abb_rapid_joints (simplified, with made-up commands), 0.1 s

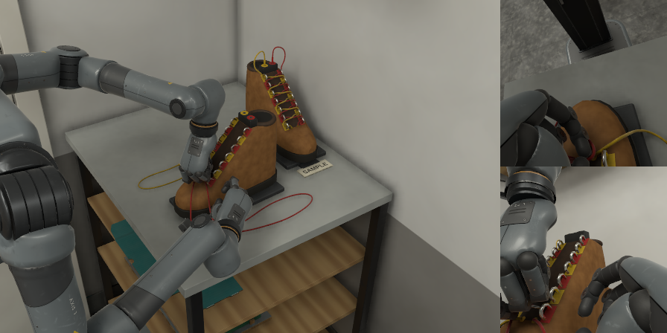R joints -9 12 -12 113 80 -33 -24, 531 -50 82, 29 84 -46, 81 4 58, 3, tips 18 33 107, 25 60 109, 6 44 75, -13 40 67. L joints 66 36 -67 98 82 -91 -86, 531 33 101, 44 18 -88, 82 32 47, 0, tips 17 -38 107, 24 -52 109, 6 -45 64, -13 -42 57. Torso joints 662. Base. Camera -100 -944 951, 51 64 -58, 78 -62 0
T_ROB_R: MoveAbsJ [-9.1,12.3,-12.0,112.8,79.7,-32.5,-24.5], v10, fine, tool0;
T_ROB_R: g_MoveTo 2.9;
T_ROB_R: Set_thumb [17.6,32.8,107.3];
T_ROB_R: Set_index [25.2,60.5,108.6];
T_ROB_R: Set_middle [5.6,44.0,74.8];
T_ROB_R: Set_ring [-13.1,40.3,66.8];
T_ROB_L: MoveAbsJ [65.6,35.7,-66.6,98.4,82.5,-90.8,-85.6], v10, fine, tool0;
T_ROB_L: g_MoveTo 0.0;
T_ROB_L: Set_thumb [16.7,-37.9,106.9];
T_ROB_L: Set_index [24.4,-52.0,109.0];
T_ROB_L: Set_middle [5.6,-45.0,63.7];
T_ROB_L: Set_ring [-13.5,-42.0,56.9];
Set_torso [661.5];
Set_base [0.0,0.0,0.0];

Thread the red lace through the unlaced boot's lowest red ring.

T_ROB_R: MoveAbsJ [-9.1,12.3,-12.1,112.7,79.6,-32.5,-24.5], v10, fine, tool0;
T_ROB_R: Set_thumb [17.5,32.8,107.4];
T_ROB_R: Set_index [25.0,60.6,108.6];
T_ROB_R: Set_middle [5.6,44.2,75.2];
T_ROB_R: Set_ring [-13.1,40.1,67.3];
T_ROB_L: MoveAbsJ [65.7,35.4,-67.0,97.7,81.9,-90.5,-85.7], v30, fine, tool0;
T_ROB_L: Set_thumb [18.4,-42.8,104.9];
T_ROB_L: Set_index [23.4,-45.5,104.7];
T_ROB_L: Set_middle [5.6,-45.1,63.7];
T_ROB_L: Set_ring [-13.2,-41.2,57.6];
